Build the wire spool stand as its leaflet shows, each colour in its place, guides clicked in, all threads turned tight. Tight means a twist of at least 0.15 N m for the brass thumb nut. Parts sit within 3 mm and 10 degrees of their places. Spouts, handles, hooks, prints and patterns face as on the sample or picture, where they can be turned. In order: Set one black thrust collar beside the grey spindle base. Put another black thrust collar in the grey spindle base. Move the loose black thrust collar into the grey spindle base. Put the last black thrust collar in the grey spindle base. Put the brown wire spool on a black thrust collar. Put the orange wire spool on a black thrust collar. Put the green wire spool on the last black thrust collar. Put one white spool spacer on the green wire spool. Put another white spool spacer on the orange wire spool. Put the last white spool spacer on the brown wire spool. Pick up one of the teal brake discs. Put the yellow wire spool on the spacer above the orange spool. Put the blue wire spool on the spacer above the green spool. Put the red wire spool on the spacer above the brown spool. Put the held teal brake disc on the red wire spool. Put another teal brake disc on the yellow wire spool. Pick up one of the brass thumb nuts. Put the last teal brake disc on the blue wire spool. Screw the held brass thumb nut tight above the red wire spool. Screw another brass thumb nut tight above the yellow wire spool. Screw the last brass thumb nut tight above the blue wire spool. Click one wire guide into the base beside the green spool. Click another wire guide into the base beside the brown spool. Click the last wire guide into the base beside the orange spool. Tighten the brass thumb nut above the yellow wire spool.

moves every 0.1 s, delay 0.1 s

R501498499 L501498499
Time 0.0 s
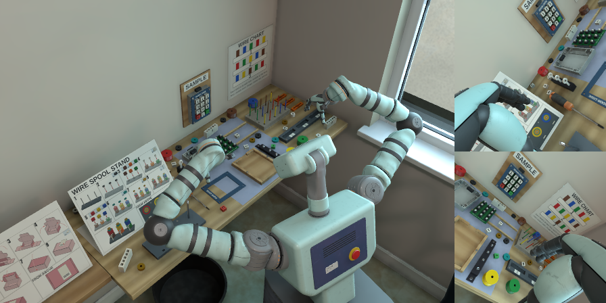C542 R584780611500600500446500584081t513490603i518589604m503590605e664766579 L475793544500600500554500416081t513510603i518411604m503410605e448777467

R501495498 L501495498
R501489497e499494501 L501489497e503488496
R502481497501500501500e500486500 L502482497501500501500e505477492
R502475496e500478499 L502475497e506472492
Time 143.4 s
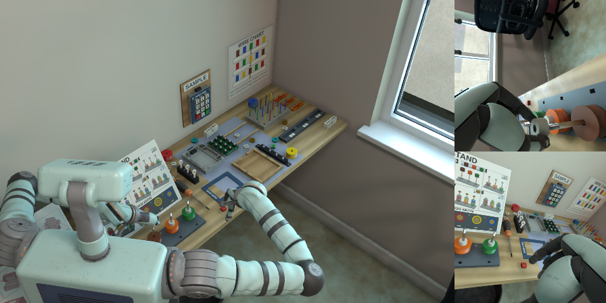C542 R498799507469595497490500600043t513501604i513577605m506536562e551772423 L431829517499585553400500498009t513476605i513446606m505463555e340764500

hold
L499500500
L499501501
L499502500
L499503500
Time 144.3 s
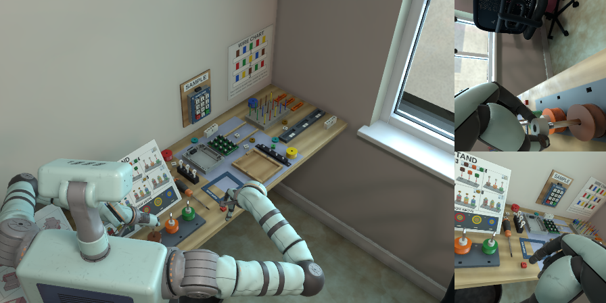C542 R498800507469595497490500600043t513501604i513577605m506536562e551772423 L431832517499585552400500498009t513476605i513446606m505463555e340766499

hold
hold
L499505499
L499513499
L499522499
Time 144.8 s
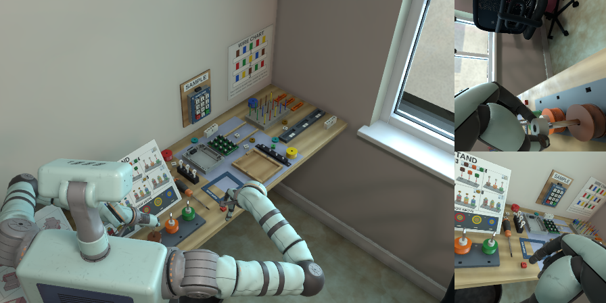C542 R498799507469595497490500600043t513501604i513577605m506536562e551772423 L431834517499585553400500498009t513476605i513446606m505463555e341768498

L499529499
L499525499500501499500i501506498m500500501
L499517500i500502499
L499509500t500501500i500498500m500500502
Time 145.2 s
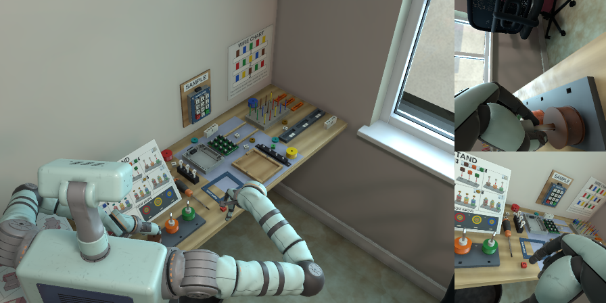C542 R498799507469595497490500600043t513501604i513577605m506536562e551772423 L431845517500585552400500499002t513472604i514452604m506463555e342776495

Lt499507501i499491501m500500503
Lt499511501i499488501m500500504
Li499490501
Lm499500503
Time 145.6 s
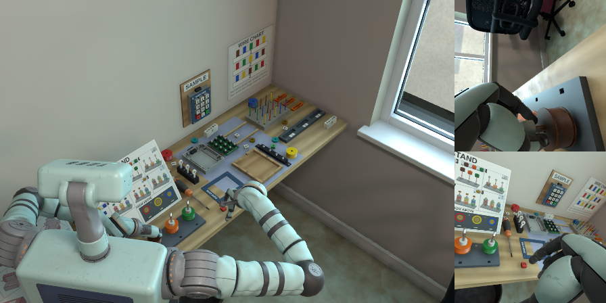C542 R498799507469595497490500600043t513501604i513577605m506536562e551772423 L431846517500585553400500499014t513479604i513442605m506463557e342777495

L499499501m499500504
L499499501501499500500m499500505e502498502
L499498500504499500500m500500505e501501500
L499496500507500500500m500499506e498507496
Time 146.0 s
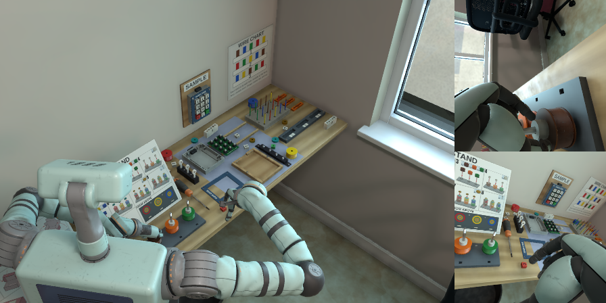C542 R498799507469595497490500600043t513501604i513577605m506536562e551772423 L431846517500584554400501498018t512482605i513439605m505464560e342777495

L499495499509500500500m500499506
L499494498509500500500
L499496498505500500500m500499503
Lm500500498
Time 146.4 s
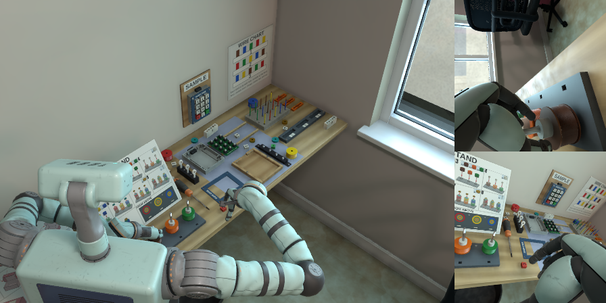C542 R498800507469595497490500600043t513501604i513577605m506536562e551772423 L431845517499577564400501498019t512483605i513439605m505463566e341781493

Lm500500497
Lt500497500i500503500m500500497
Lt500495500i500505500m500500498
Lt500495500i500505500
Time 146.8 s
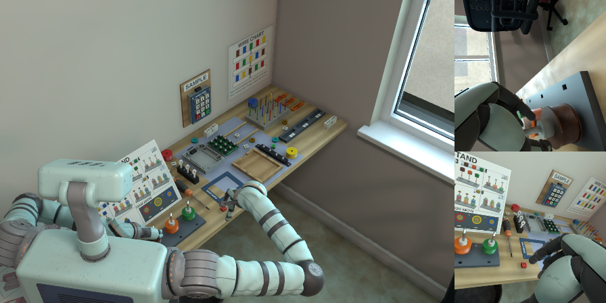C542 R498799507469595497490500600043t513501604i513577605m506536562e551772423 L431845517499577564400500498017t512481605i513440605m505463563e341781493

Lt500495500i500505500
Lt500496500i500505500
Lt500496500i500505500
Lt500499500i500502500
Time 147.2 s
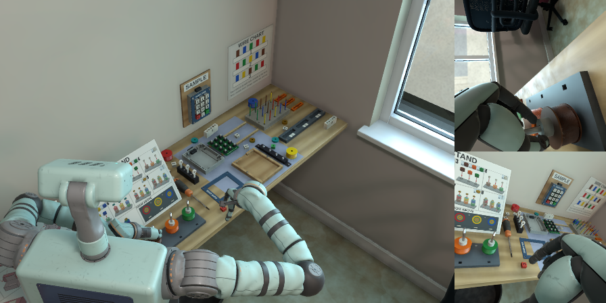C542 R498799507469595497490500600043t513501604i513577605m506536562e551772423 L431845517499577564400500498009t512476605i513446606m505463562e341781493

Lt501496499i501505499m500500499
Lt501494498i501506498m500500497
Lt501492498i501508498
Lm500500497
Lt501495499i501506498m500500497
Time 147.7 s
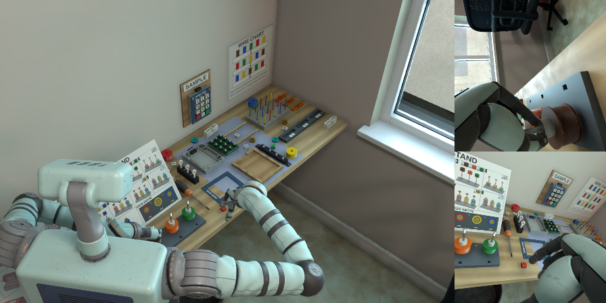C542 R498799507469595497490500600043t513501604i513577605m506536562e551772423 L431844517499577564400501498002t512471603i513451605m505463560e341781493

Lt501495499i501505498
Lt501494498i501506498m500500497
Lt501493498i501507498
Lm500500498
L499502499m500500498
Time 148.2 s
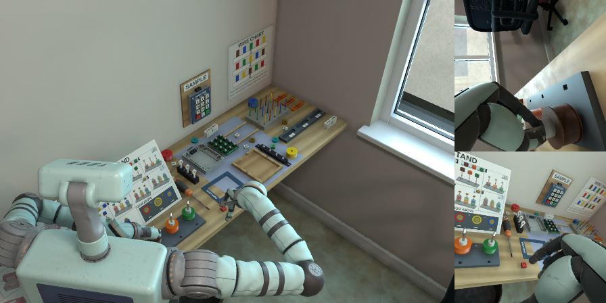C542 R498799507469595497490500600043t513501604i513577605m506536562e551772423 L431844517499577564400501498001t512470604i513452605m505463555e341781493

L499504499m500500498
L499505499500500501500
L499507499t502493498
L498507500t502497499i501502499m500500501
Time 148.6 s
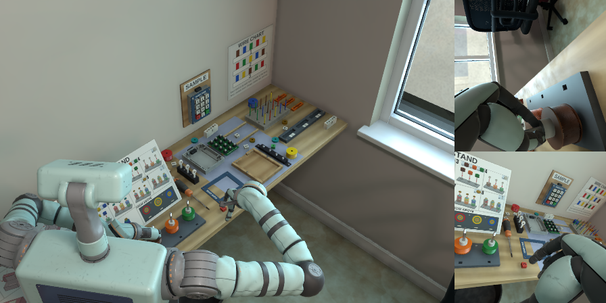C542 R498799507469595497490500600043t513501604i513577605m506536562e551772423 L432844517499576565400500498001t511471604i513452604m505463554e341781492

L498507500t502505500i500494500m500500504
Lt501511501i499488501m500502506
Lt501512501i499486501m500500506
Lt503513501i500488501m500500504
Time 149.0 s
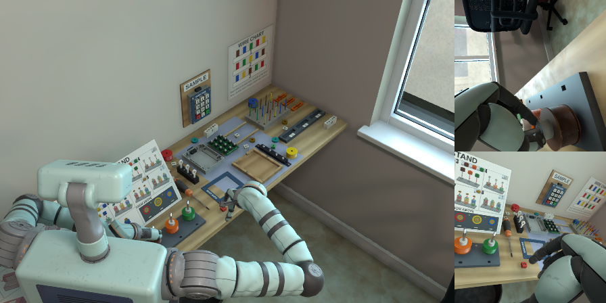C542 R498800507469595497490500600043t513501604i513577605m506536562e551772423 L431846517499577564400500498012t510477604i513442605m505464559e341782492

Li500496500m500499503
Lt501502500
Lt500499500i500502500
hold
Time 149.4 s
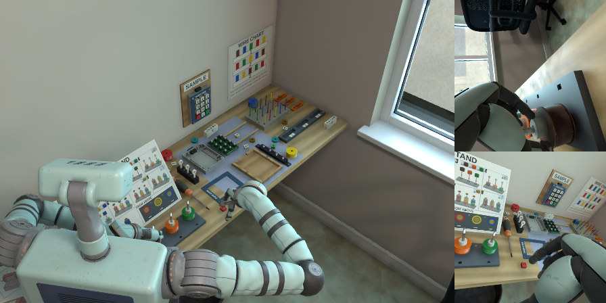C542 R498799507469595497490500600043t513501604i513577605m506536562e551772423 L431847517499577564400500498021t513484604i513438605m505463562e341782492

hold
hold
L499493499t500504500i500496500
L499486499t500506500i500493500
L497475500500498500500
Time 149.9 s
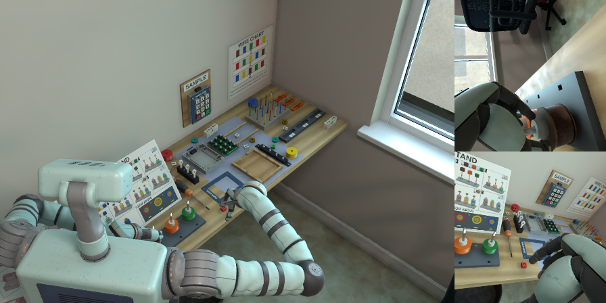C542 R498800507469595497490500600043t513501604i513577605m506536562e551772423 L431845517499577564400500498022t513485604i513437605m505463562e341781493

L494465500499496500500i500497500
L490466501497492499500e491481506
L486471503496488499500e492484504
L483477504496486499500
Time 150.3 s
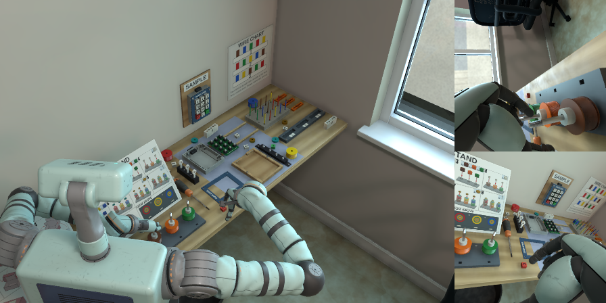C542 R498799507469595497490500600043t513501604i513577605m506536562e551772423 L428832517494579561401500489028t513489604i513433605m505463562e337773495

L481481504495484499500
L479482504495483499500
L479483504495483499500
L479483504495483498500
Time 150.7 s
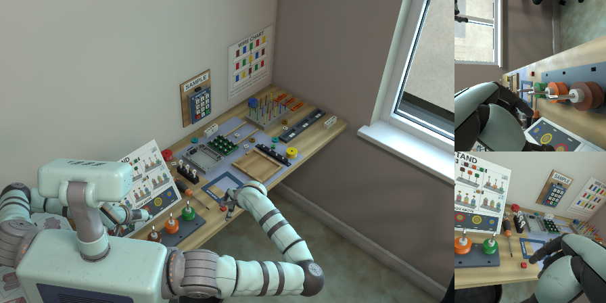C542 R498799507469595497490500600043t513501604i513577605m506536562e551772423 L419824519481583552406500465028t513489604i513433605m505463562e333771494

L480483504495483498500
L480483504495483497500
L479483504496483497500e491490499
L479483505496483497500
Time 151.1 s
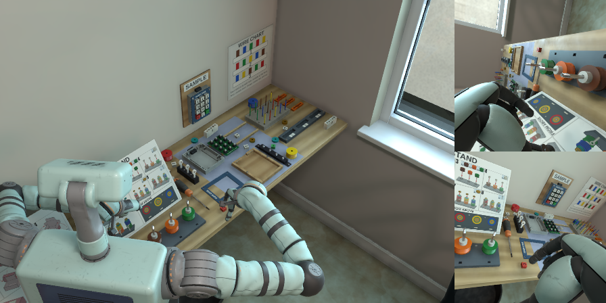C542 R498799507469595497490500600043t513501604i513577605m506536562e551772423 L410817521473588539418500442029t513489604i513433605m505463562e328768493

L479483505496483497500
L479483504496483496500
L479483504497484496500
L481484503497485497500
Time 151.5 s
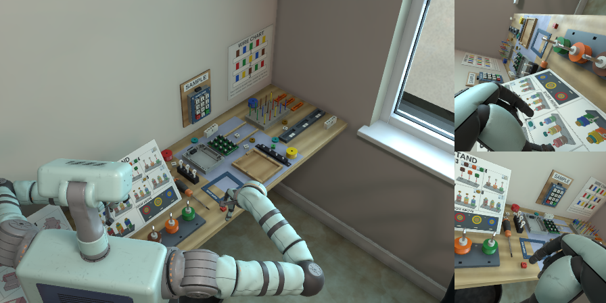C542 R498799507469595497490500600043t513501604i513577605m506536562e551772423 L401810523470592526436500423029t513489604i513433605m505463562e324763492

L483486503497487497500
L488490502498490497500
L493493501500494498500
hold
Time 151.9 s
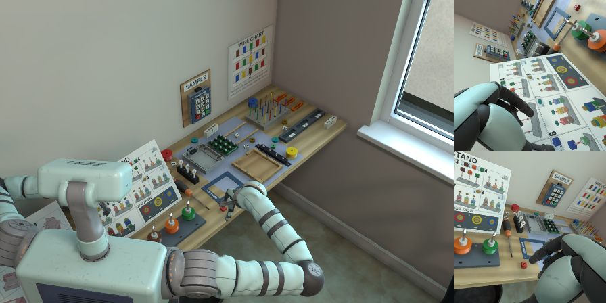C542 R498799507469595497490500600043t513501604i513577605m506536562e551772423 L395805524470594517450500413029t513489604i513433605m505463562e321760491

hold
L499499499
hold
hold
B499500493
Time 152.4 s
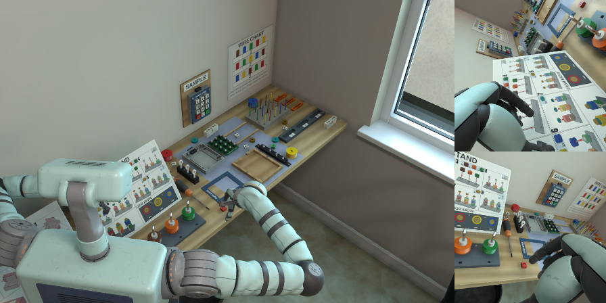C542 R498799507469595497490500600043t513501604i513577605m506536562e551772423 L394805524470594517451501413029t513489604i513433605m505463562e321760491

B498499482
B498498470
B497497458
B495496447
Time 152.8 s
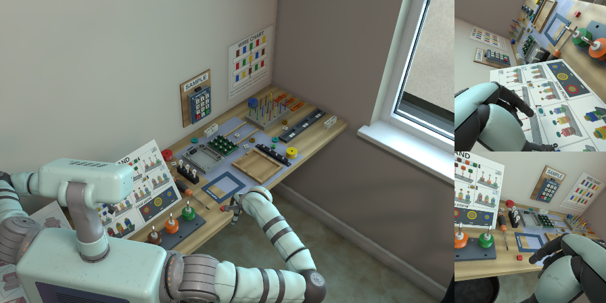C542 R506799499469595500499500600043t513501604i513577605m506536562e552771410 L404805525472594520444501417029t513489604i513433605m505463562e329760498

B494495439
B494494433
B494494429
B494495426
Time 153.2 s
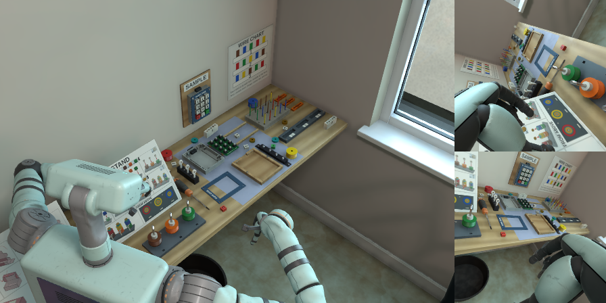C542 R525799477470595506519500598043t513501604i513577605m506536562e551771380 L430805522476594525428501430029t513489604i513433605m505463562e350760512

B494495426
B494494428
B494495433
B494496440
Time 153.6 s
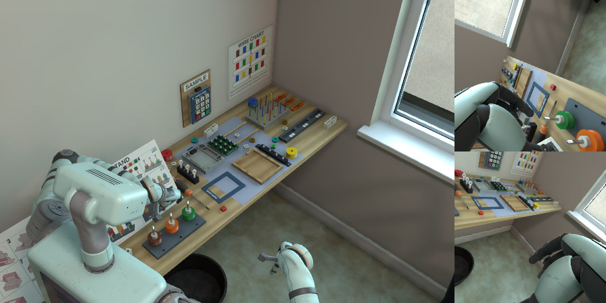C542 R538800449472595513540500592043t513501604i513577605m506536562e543772349 L456805515483594530415501448029t513489604i513433605m505463562e376760522

B495496448
B497496458
B498497469
B498499482
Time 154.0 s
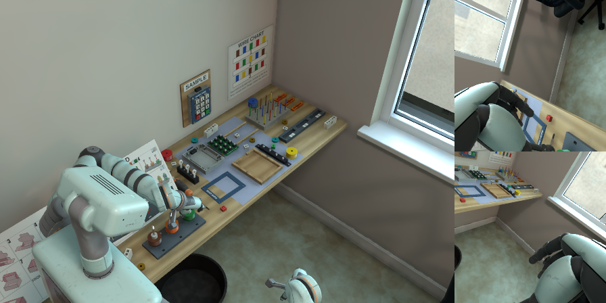C542 R544799431474595516552500585043t513501604i513577605m506536562e535772332 L471805507487594532408501460029t513489604i513433605m505463562e392760525

hold
hold
hold
hold
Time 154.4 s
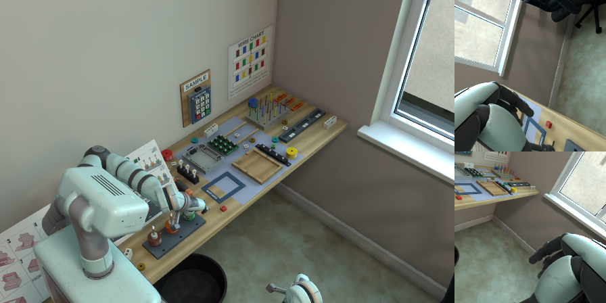C542 R544799430474595517553500585043t513501604i513577605m506536562e534772330 L471805506487594532408501461029t513489604i513433605m505463562e393760525

hold
hold
L500499500
L501500504
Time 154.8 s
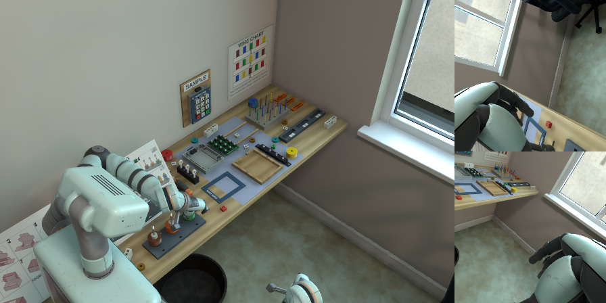C542 R544799430474595517553500585043t513501604i513577605m506536562e534772330 L472805506487594532408501461029t513489604i513433605m505463562e393760525

L505502510499500499500e499495501
L509505517499500497500e498491502
L512506524500500496500e498490502
L515505533501501495500e497489502
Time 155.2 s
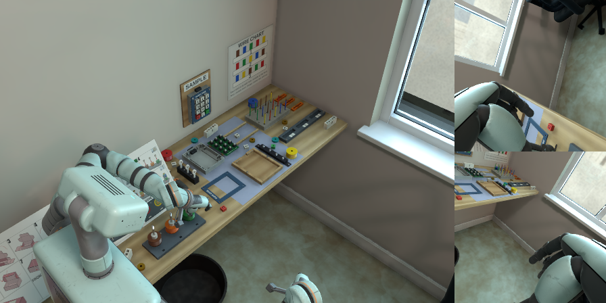C542 R544800430474595516553500585043t513501604i513577605m506536562e534772330 L476807514490594531408503461029t513489604i513433605m505463562e393757526

L516504541502502494500e497486502
L516501550504504493500e496484502
L514496559506506492500e494483502
L510491567509508491500e493481502
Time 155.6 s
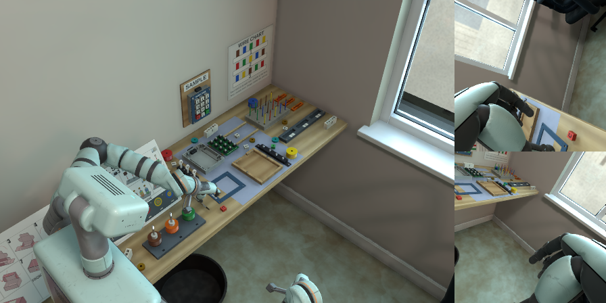C542 R544799430474595517553500585043t513501604i513577605m506536562e534771330 L484808536501593537407514466029t513489604i513433605m505463562e391750526

L504485573512510491500e492482501
L496478575515512493500e491482500
L487472574518514495500e489481499
L478467571519515497500e490481499
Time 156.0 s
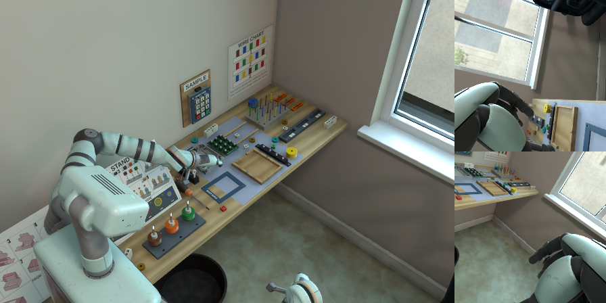C542 R544799430474595516553500585043t513501604i513577605m506536562e534771330 L483800569518582554405528488029t513489604i513433605m505463562e387741527

L470464566519516499500
L463464558518516502500
L458463549517515504500
L455465539515514505500
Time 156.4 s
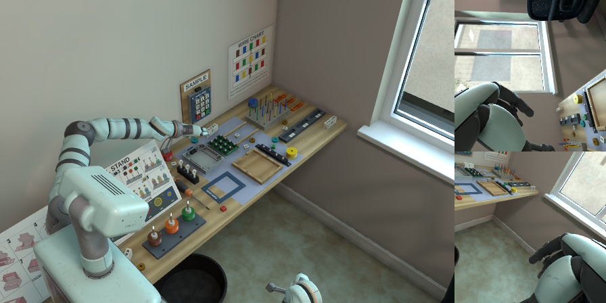C542 R544799430474595516553500585043t513501604i513577605m506536562e534772330 L468784596531566568405525519029t513489604i513433605m505463562e382733526

L455469530513512506500
L457472523511510506500
L461476517508508505500
L468481511505506505500
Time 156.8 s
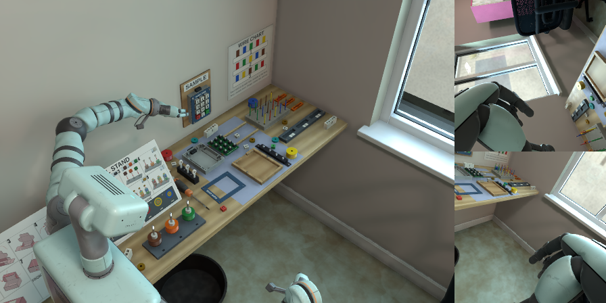C542 R543799430474595516553500585043t513501604i513577605m506536562e534772330 L449772608537557573408511538029t513489604i513433605m505463562e378730524

L475485507504504504500
L484489503503503502500
L492494500e501497500
hold
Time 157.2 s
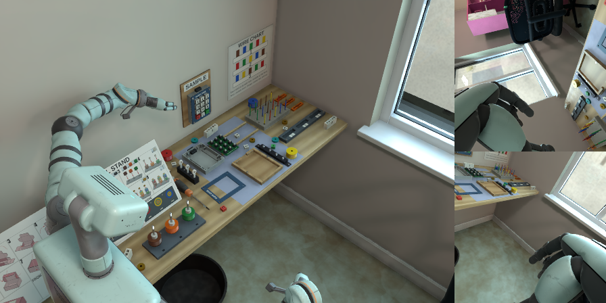C542 R544799430474595516553500585043t513501604i513577605m506536562e534772330 L442767610539555574410506543029t513489604i513433605m505463562e376728524

hold
hold
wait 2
L501498498
L501498497
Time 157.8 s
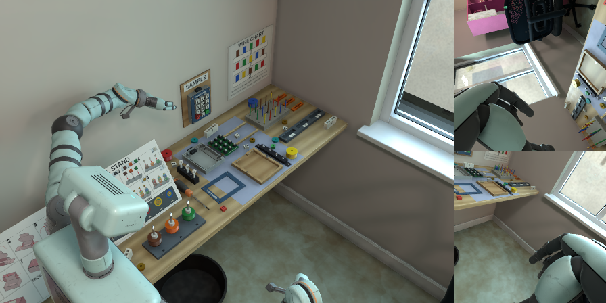C542 R544799430474595516553500585043t513501604i513577605m506536562e534772330 L442767610538555574410506542029t513489604i513433605m505463562e377728524

hold
hold
L498499501501499500500
L496501503502497498500
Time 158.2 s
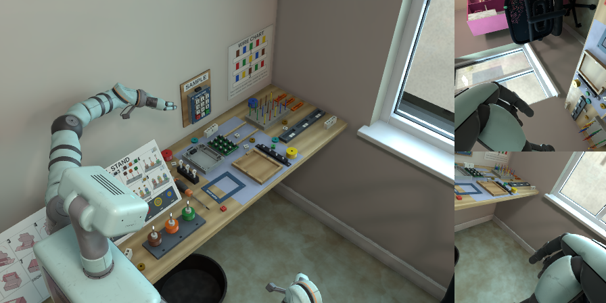C542 R544799430474595516553500585043t513501604i513577605m506536562e534772330 L442767610538555574410506542029t513489604i513433605m505463562e376728524

L492505505503494495500
L488509508505492493500
L483513510506490491500
L478517510505488489500
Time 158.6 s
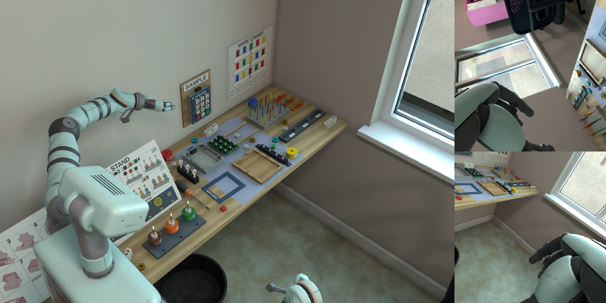C542 R544799430474595516553500585043t513501604i513577605m506536562e534772330 L438771614535548581407511534029t513489604i513433605m505463562e371733523

L473523506504487489500
L468529503503487490500
L465532498500488492500
L465533493498489494500
